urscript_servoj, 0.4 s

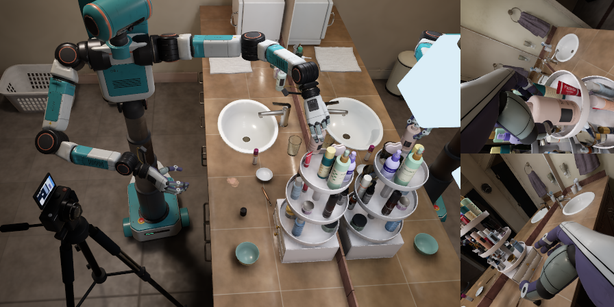R joints 45 25 -72 98 -143 17 -85, 482 165 382, -17 94 -30, 99 16 -5, 63, tips 15 8 122, 21 87 123, 4 87 123, -12 87 119, -27 88 105. L joints 114 76 -101 63 92 -54 -36, 560 654 615, 22 38 -90, -96 26 -12, 43, tips 16 -18 122, 24 -75 123, 6 -77 123, -8 -28 64, -17 -31 56. Torso joints 653. Camera 1401 95 1602, -63 18 -76, 23 97 4
servoj([0.7847, 0.4387, -1.2509, 1.7018, -2.4936, 0.2930, -1.4882]) # right
rq_move(81) # right
set_thumb([0.015, 0.008, 0.122]) # right
set_index([0.021, 0.087, 0.123]) # right
set_middle([0.004, 0.087, 0.123]) # right
set_ring([-0.012, 0.087, 0.119]) # right
set_little([-0.027, 0.088, 0.105]) # right
servoj([1.9941, 1.3230, -1.7594, 1.1031, 1.6034, -0.9449, -0.6311]) # left
rq_move(138) # left
set_thumb([0.016, -0.018, 0.122]) # left
set_index([0.024, -0.075, 0.123]) # left
set_middle([0.006, -0.077, 0.123]) # left
set_ring([-0.008, -0.028, 0.064]) # left
set_little([-0.017, -0.031, 0.056]) # left
set_torso([0.653])

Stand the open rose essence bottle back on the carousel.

servoj([0.7855, 0.4407, -1.2516, 1.7031, -2.4922, 0.2913, -1.4884]) # right
set_thumb([0.015, 0.007, 0.122]) # right
set_ring([-0.012, 0.088, 0.119]) # right
servoj([1.9519, 1.2598, -1.7479, 0.9923, 1.6515, -0.9175, -0.6934]) # left
rq_move(179) # left
set_thumb([0.015, -0.039, 0.117]) # left
set_index([0.022, -0.064, 0.121]) # left
set_middle([0.006, -0.068, 0.121]) # left
set_ring([-0.008, -0.029, 0.064]) # left
set_little([-0.017, -0.031, 0.057]) # left
